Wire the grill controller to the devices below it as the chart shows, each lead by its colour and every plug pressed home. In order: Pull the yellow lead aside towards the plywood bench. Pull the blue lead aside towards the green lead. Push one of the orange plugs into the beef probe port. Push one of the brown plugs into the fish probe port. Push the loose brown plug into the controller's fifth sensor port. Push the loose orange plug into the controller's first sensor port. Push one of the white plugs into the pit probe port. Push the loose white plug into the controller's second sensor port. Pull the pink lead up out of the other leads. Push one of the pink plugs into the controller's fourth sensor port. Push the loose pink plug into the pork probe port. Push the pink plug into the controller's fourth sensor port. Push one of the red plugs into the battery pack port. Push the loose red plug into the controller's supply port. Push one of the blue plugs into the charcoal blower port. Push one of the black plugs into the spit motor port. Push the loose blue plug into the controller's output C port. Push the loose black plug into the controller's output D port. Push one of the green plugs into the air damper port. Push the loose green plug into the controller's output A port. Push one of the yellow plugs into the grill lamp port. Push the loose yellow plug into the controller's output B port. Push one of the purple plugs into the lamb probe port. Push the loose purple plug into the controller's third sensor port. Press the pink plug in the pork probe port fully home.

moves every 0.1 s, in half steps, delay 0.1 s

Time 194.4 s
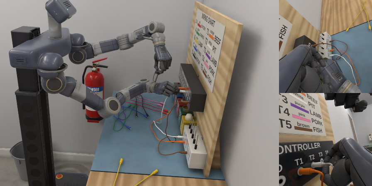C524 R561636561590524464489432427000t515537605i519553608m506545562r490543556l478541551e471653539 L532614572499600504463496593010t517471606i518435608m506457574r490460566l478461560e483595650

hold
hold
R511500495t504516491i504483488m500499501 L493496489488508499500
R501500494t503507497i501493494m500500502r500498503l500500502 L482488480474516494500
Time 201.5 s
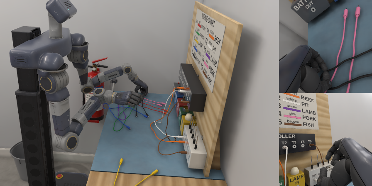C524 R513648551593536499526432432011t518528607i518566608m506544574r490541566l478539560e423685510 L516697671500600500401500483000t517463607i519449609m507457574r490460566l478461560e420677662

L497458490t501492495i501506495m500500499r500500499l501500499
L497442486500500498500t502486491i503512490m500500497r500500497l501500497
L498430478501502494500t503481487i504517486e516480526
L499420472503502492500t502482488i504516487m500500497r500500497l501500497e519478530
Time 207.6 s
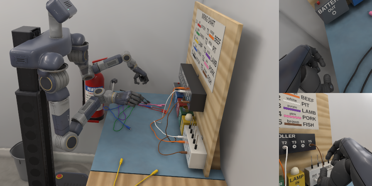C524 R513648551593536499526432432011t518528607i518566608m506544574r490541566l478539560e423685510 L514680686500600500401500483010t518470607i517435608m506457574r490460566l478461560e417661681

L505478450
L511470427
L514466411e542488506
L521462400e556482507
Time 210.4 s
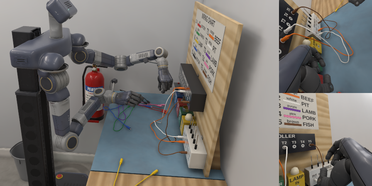C524 R513648551593536499526432432011t518528607i518566608m506544574r490541566l478539560e423685510 L542656602500600499476501597010t518470607i517435608m506457574r490460566l478461560e477634661

hold
hold
L498500500
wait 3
B500504500
B500515500
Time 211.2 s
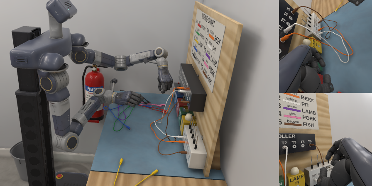C524 R513648551593536499526432432011t518528607i518566608m506544574r490541566l478539560e423685510 L542656602500600499475501597010t518470607i517435608m506457574r490460566l478461560e477634661

B499529501
L497500510500500500500 B498542501
B498550501
B498552501
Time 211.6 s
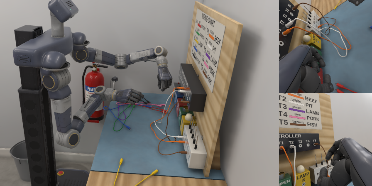C524 R513648562593536500526432432011t518528607i518566608m506544574r490541566l478539560e423685521 L542656612500600500475500597010t518470607i517435608m506457574r490460566l478461560e476634673

B499547501
L499498492 B499538500
B499525500
B499511500
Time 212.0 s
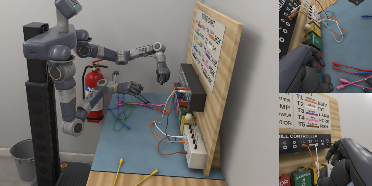C524 R513648585593536499526431432011t518528607i518566608m506544574r490541566l478539560e423685542 L542656635500600499475501597010t518470607i517435608m506457574r490460566l478461560e477633694

hold
hold
hold
hold
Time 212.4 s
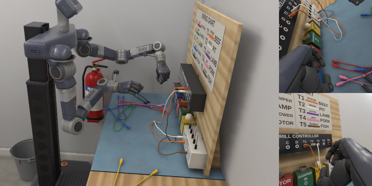C524 R513648586593536500526432432011t518528607i518566608m506544574r490541566l478539560e423685545 L542656636500600500475500597010t518470607i517435608m506457574r490460566l478461560e477633696

hold
hold
hold
hold
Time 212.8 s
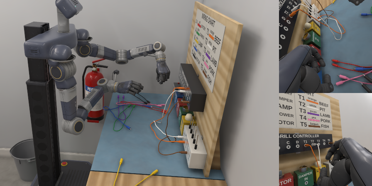C524 R513648587593536500526432432011t518528607i518566608m506544574r490541566l478539560e423685545 L542656637500600500475500597010t518470607i517435608m506457574r490460566l478461560e476633696

L508518503
L517538508
L527556513
L533568515
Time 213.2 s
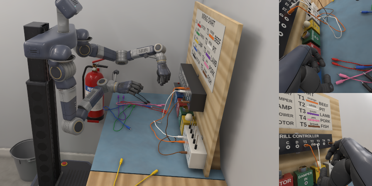C524 R513648586593536500526432432011t518528607i518566608m506544574r490541566l478539560e423685545 L544660638500600500475500597010t518470607i517435608m506457574r490460566l478461560e476635696

L535570515
L531564513
L523550510
L515536507
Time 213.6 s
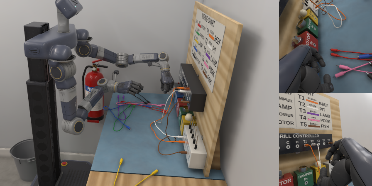C524 R513648586593536500526432432011t518528607i518566608m506544574r490541566l478539560e423685545 L552675641499600500475500597010t518470607i517435608m506457574r490460566l478461560e478638691

L508518505
hold
hold
hold
L497510492
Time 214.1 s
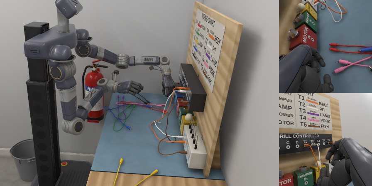C524 R513648586593536500526432432011t518528607i518566608m506544574r490541566l478539560e423685545 L554680642500600500475500597010t518470607i517435608m506457574r490460566l478461560e478639689

L495524486e501506494
L496538484500502498500e499512492
L495546486e497518490
L495548489
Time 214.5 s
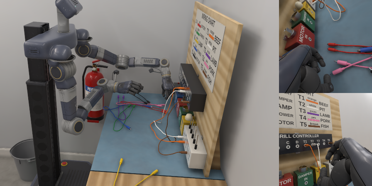C524 R513648586593536500526432432011t518528607i518566608m506544574r490541566l478539560e423685545 L554687640500600500476500597010t518470607i517435608m506457574r490460566l478461560e478642688

L496544496
L498534498
L498524498
L498514500
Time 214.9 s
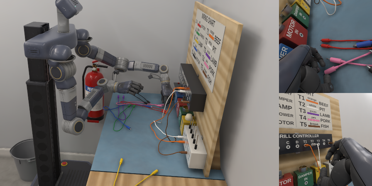C524 R513648586593536500526432432011t518528607i518566608m506544574r490541566l478539560e423685545 L554695639500600500476500597010t518470607i517435608m506457574r490460566l478461560e477645686

L498508500
L498504500
hold
hold
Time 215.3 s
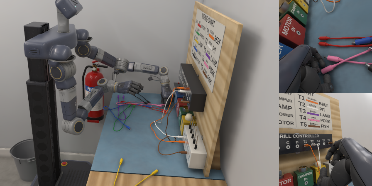C524 R513648586593536500526432432011t518528607i518566608m506544574r490541566l478539560e423685545 L554698639501600500476500597010t518470607i517435608m506457574r490460566l478461560e477646685

Lt500496500i501505500
hold
Li501505500
Lt500498500i500505500
Li500505500
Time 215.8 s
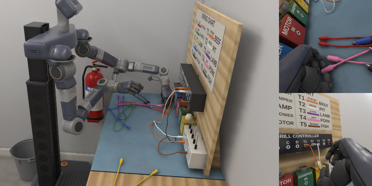C524 R513648586593536500526432432011t518528607i518566608m506544574r490541566l478539560e423685545 L554698639501600500476500597003t518467607i519440608m506457574r490460566l478461560e477646685

Lt500498500i500502500
Lt500499498i500502498
Lt501492495i502508495m500500497r500500497l501500498
Lt502486492i503514492
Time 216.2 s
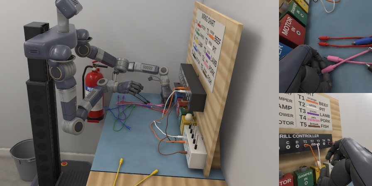C524 R513648586593536500526432432011t518528607i518566608m506544574r490541566l478539560e423685545 L554698639501600500476500597002t518466606i518442607m506457574r490460566l478461559e477646685

Lt502486492i503514492m500500497r500500497l501500497
Lt502485492i503515492m500500497r500500497
Lm500500497r500500497l500500498
Lm500500497r500500497l500500498
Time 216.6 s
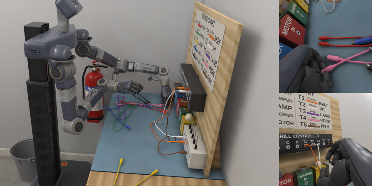C524 R513648586593536500526432432011t518528607i518566608m506544574r490541566l478539560e423685545 L554698639501600500476500597000t518464605i519444607m506456569r490460562l479460556e477646685

Lt502485492m500500497r500500497l500499498
hold
Lt501492496i502508496m500500499r500500499
Lt500500499i500501500m500500502r500500501l500501501
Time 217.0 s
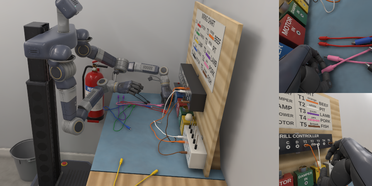C524 R513648586593536500526432432011t518528607i518566608m506544574r490541566l478539560e423685545 L554698639501600500476500597000t518464605i519444608m506456566r490460559l479459554e477646685

Lt500502500i500499500m500500502
Lt500503501i499497500r500500501
Lt500504501i499497500
Lt500507500i499491500m500500502r500500502l500500501
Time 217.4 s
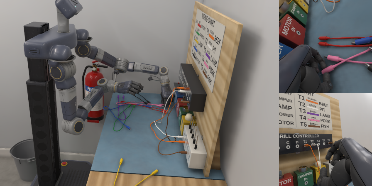C524 R513648586593536500526432432011t518528607i518566608m506544574r490541566l478539560e423685545 L554698639501600500476500597004t518468606i518441608m506456568r491460560l478461555e477646685

Lt499511500i498484499m500501503r500500503l500500502
Lt499508501i498484499m500501503r500499503l500500503
Lt499503500i498488499m500500504r500499503
Li500499501r500500502
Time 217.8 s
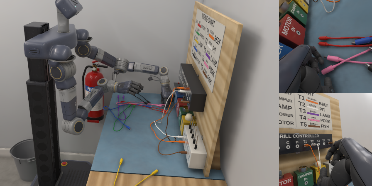C524 R513648586593536500526432432011t518528607i518566608m506544574r490541566l478539560e423685545 L554698639501600500476500597021t517477607i516425607m506457571r491460563l478461557e477646685

Li501504501r499500502l501500501
Li501505501m500499501l501500501
Lt500497499i500502499
Lt500494498i500504498m500500497r500500498l500500498
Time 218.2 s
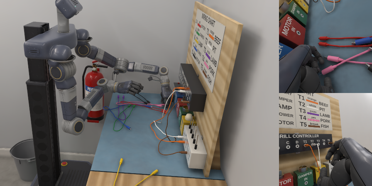C524 R513648586593536500526432432011t518528607i518566608m506544574r490541566l478539560e423685545 L554698639501600500476500597020t517477606i517427607m506456574r490460566l479461559e477646685

Lt501493498i501505498r500500497
L496486500t501490498i501507498m500500497l501500497
L496466500t500501502i500503502m500500503r500500502l500500502
L497446506500498500500t500502502i500502502r500500503
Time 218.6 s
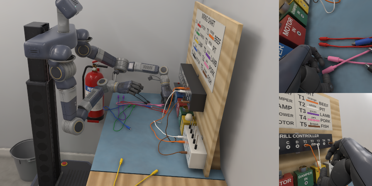C524 R513648586593536500526432432011t518528607i518566608m506544574r490541566l478539560e423685545 L554695639501600500476500597008t517468605i518434606m506457571r490460563l479461557e477645686

L499434512t500505502i500499502
L497436516t501495498i501507498m500500499r500500499l501500499
L497448516t500499500i500502500m500500501r500500501l501500501e507472515
L497468512t500496499i500503499m500500499r500500499l501500500
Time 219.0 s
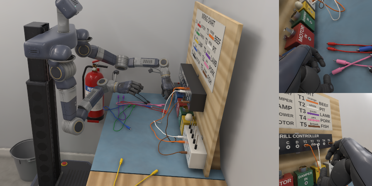C524 R513648586593536500526432432011t518528607i518566608m506544574r490541566l478539560e423685545 L554683642501600500475500597007t518469605i518437606m506457573r490460565l479461558e477642689

L498486504t500502501i500498501m500500501r500500501l500500501
hold
hold
hold
L497510492500496500500
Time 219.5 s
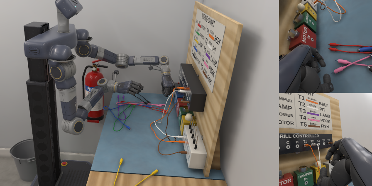C524 R513648586593536500526432432011t518528607i518566608m506544574r490541566l478539560e423685545 L554680643500600500475500597009t518470606i518436607m506457574r490460566l479461559e477639690

L497524486502492500500
L497538486502490502500
L497546486500490500500
L497548490500492500500
